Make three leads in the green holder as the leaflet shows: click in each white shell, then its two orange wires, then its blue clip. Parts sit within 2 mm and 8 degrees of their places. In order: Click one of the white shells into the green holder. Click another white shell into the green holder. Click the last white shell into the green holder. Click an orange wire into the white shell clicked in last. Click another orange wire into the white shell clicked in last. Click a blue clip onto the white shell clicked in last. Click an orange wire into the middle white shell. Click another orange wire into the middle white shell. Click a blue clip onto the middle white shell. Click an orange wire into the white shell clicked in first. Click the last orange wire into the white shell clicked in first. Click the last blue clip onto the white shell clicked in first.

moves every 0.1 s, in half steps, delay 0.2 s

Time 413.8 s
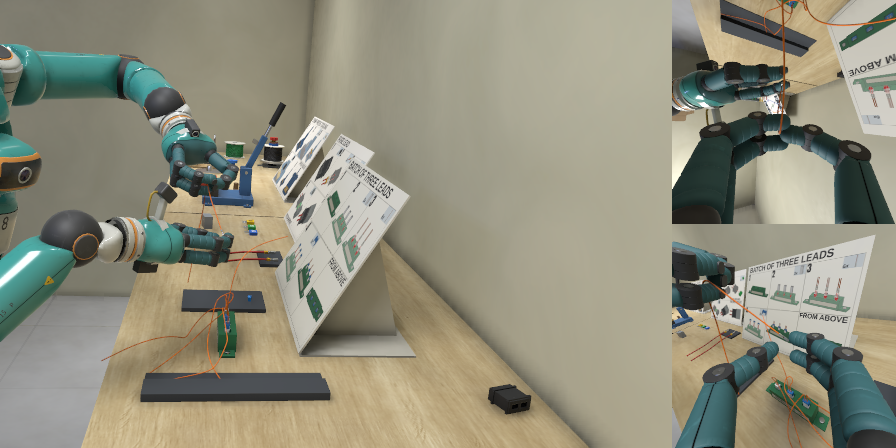C513 R459566495564515576575513435011t500486645i512513647m488513647e376596407 L456547506551545427582499557000t500505629i512498630m488498630e390512613

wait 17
R501498498
R503496497
R503494497
R503496497e511500493
R501498498e508500493
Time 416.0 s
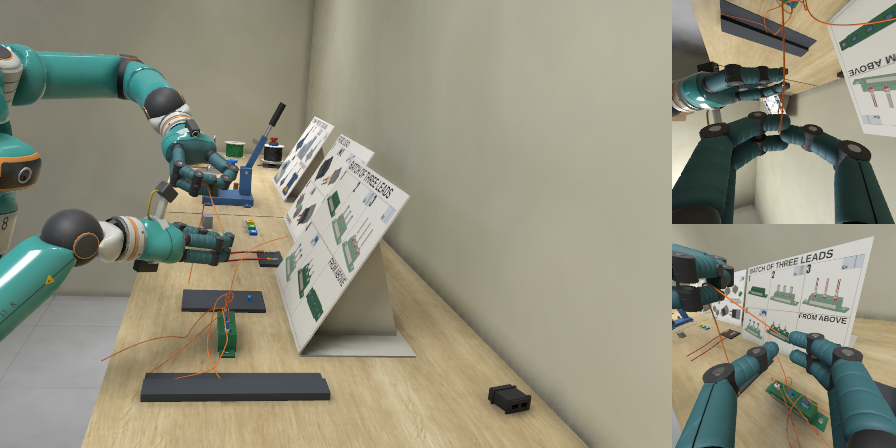C513 R459565495564515576575513435011t500486645i512513647m488513647e377596406 L456547506551545427582499557000t500505629i512498630m488498630e390512613

hold
hold
hold
hold
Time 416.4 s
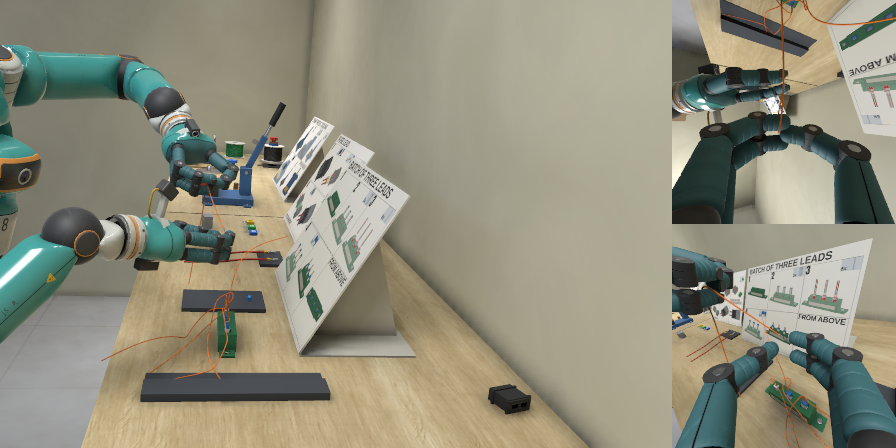C513 R459565495564515576575513435011t500486645i512513647m488513647e378596406 L456547506551545427582499557000t500505629i512498630m488498630e390512613

hold
hold
hold
hold
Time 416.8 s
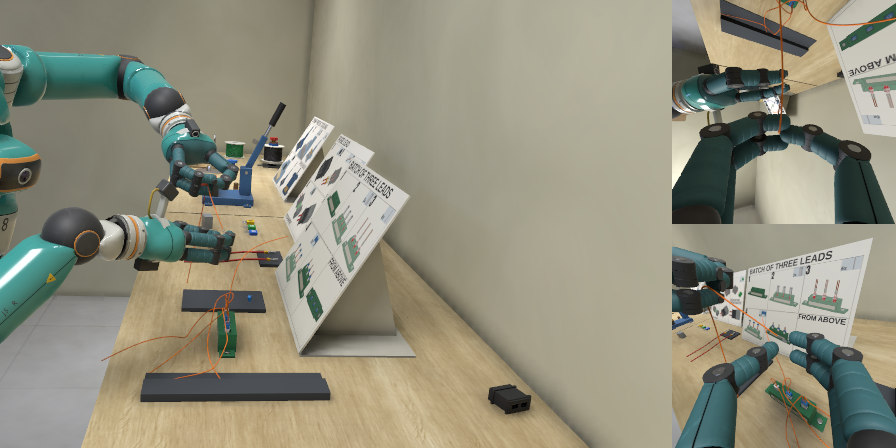C513 R459565495564515576575513435011t500486645i512513647m488513647e378596406 L456547506551545427582499557000t500505629i512498630m488498630e390512613

hold
hold
hold
hold
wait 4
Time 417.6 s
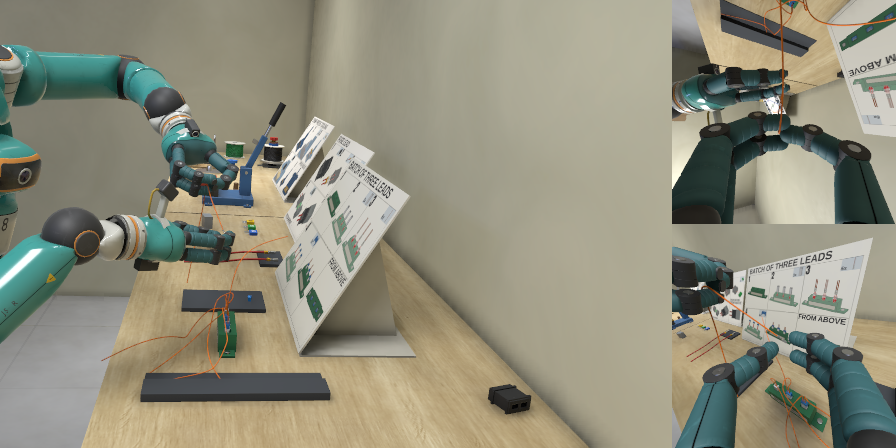C513 R459565495564515576575513435011t500486645i512513647m488513647e378596406 L456547506551545427582499557000t500505629i512498630m488498630e390512613

hold
hold
hold
hold
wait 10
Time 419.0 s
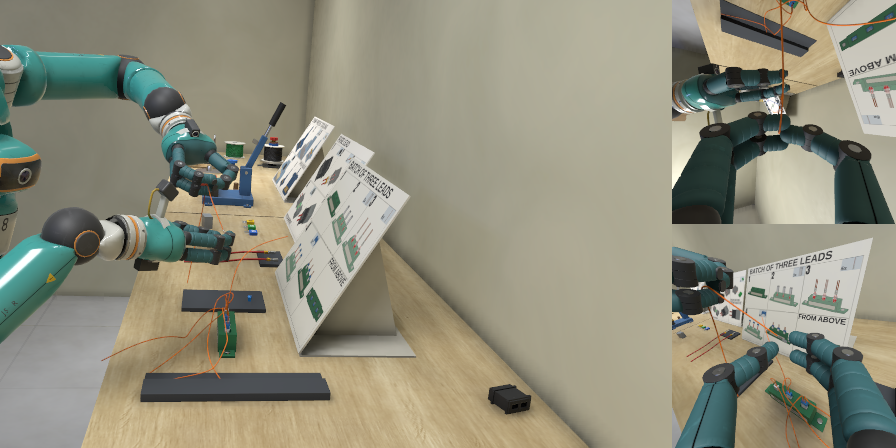C513 R459565495564515576575513435011t500486645i512513647m488513647e378596406 L456547506551545427582499557000t500505629i512498630m488498630e390512613

hold
hold
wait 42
R503500503
R506498502
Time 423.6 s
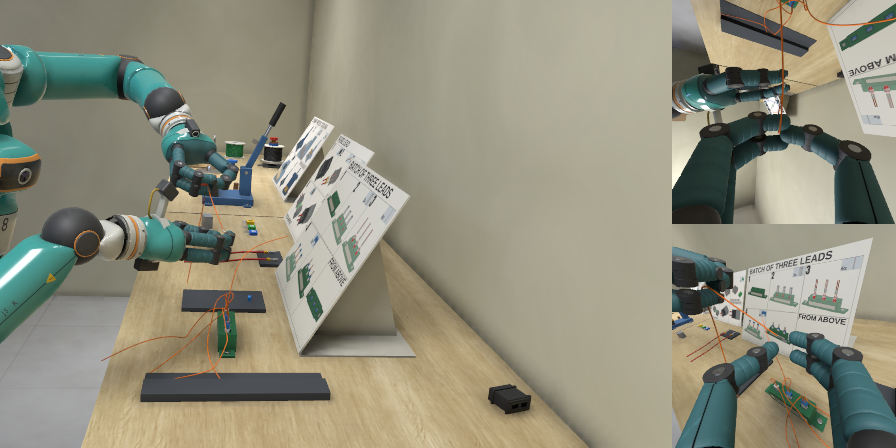C513 R459565495564515576575513435011t500486645i512513647m488513647e378596406 L456547506551545427582499557000t500505629i512498630m488498630e390512613

hold
hold
hold
hold
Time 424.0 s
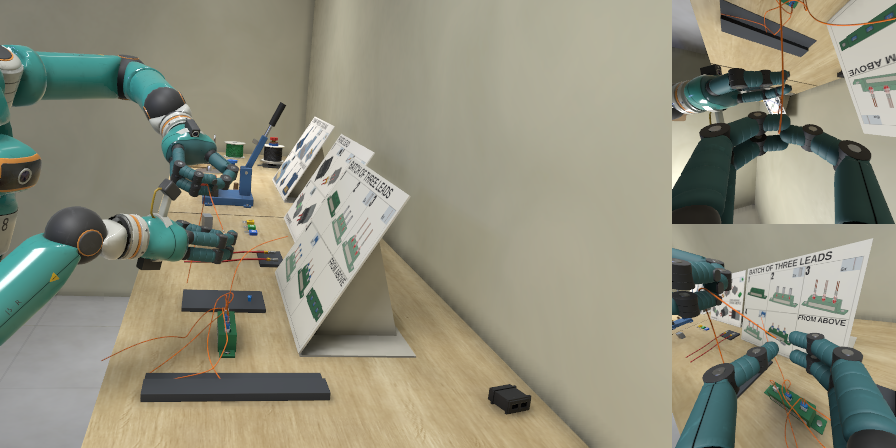C513 R460565495564515576575513435011t500486645i512513647m488513647e379596406 L456547506551545427582499557000t500505629i512498630m488498630e390512613

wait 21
Rt500504500i500496500m500496500
Ri500495500m500495500
Rt500505500i500495500m500495500
Rt500505500i500495500m500495500
Rt500505500i500495500m500495500
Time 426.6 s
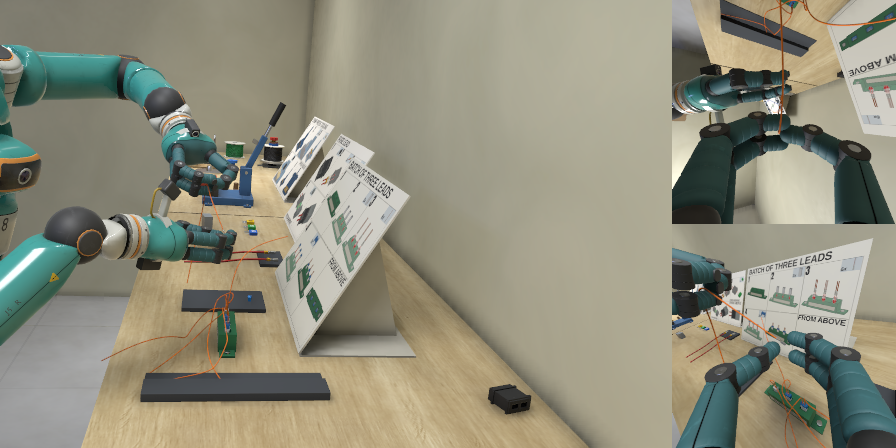C513 R460565495564515576575513435006t500488645i512511647m488511647e379596406 L456547506551545427582499557000t500505629i512498630m488498630e390512613

Rt500501500i500499500m500499500
Rt500504499i500496499m500497499
Rt500506497i500494497m500495498
Rt500508496i500493497m500494497
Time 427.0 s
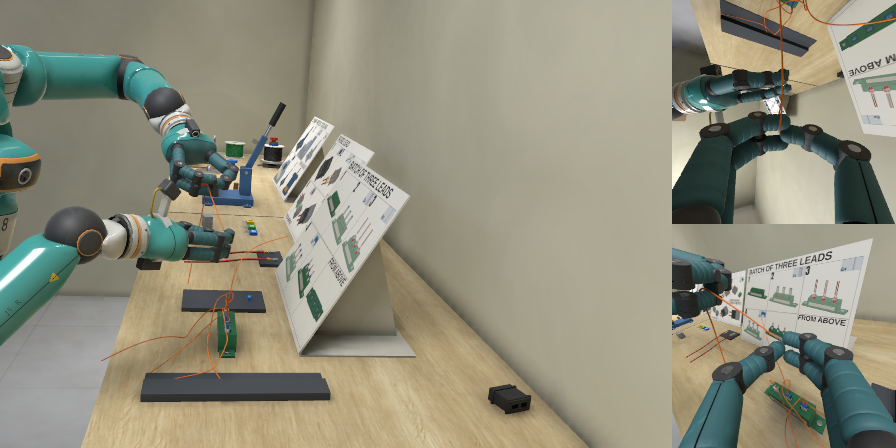C513 R460565495564515576575513435000t500493645i512507647m488506647e379596406 L456547506551545427582499557000t500505629i512498630m488498630e390512613

hold
Ri500493497m500495498
hold
hold
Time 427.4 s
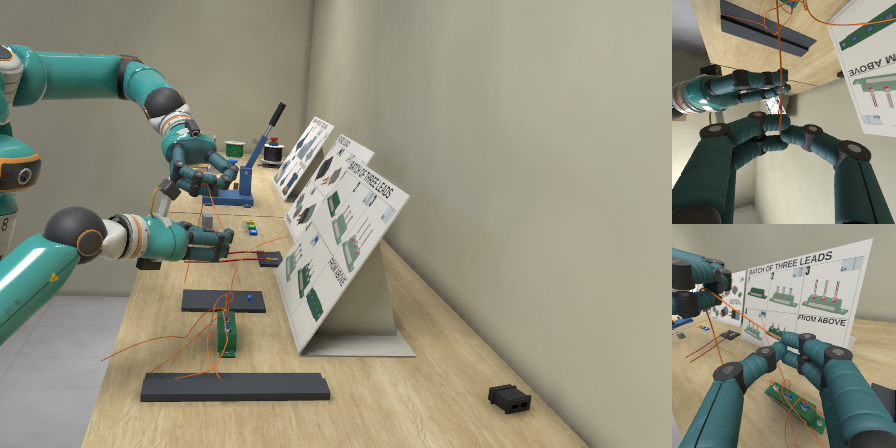C513 R460565495564515576575513435000t500495644i512505646m488504645e379596406 L456547506551545427582499557000t500505629i512498630m488498630e390512613

Lt500498498i500501499m500501499
Lt500506500i500492500m500492500
L500502500t500516501i500483501m500483501
Lt500519502i500484500m500482500
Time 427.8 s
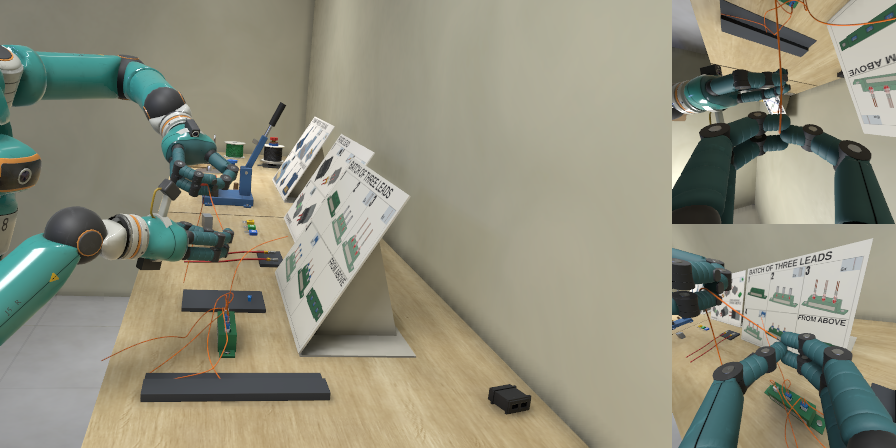C513 R460565495564515576575513435000t500495644i512505646m488503645e379596406 L456547506551545427582499557000t500505629i512497630m488497630e390512613

Li500485501m500486501
Li500492500m500492500
Lt500502500
Lt500500499
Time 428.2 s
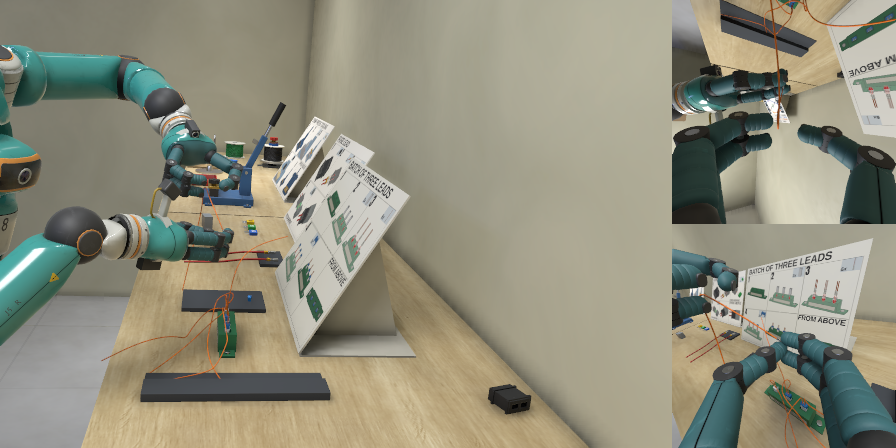C513 R460565495564515576575513435000t500495644i512505646m488503645e379596406 L456548506551545427582499557024t500522630i512482630m488481630e390513613

Li500499500
hold
hold
L500502500
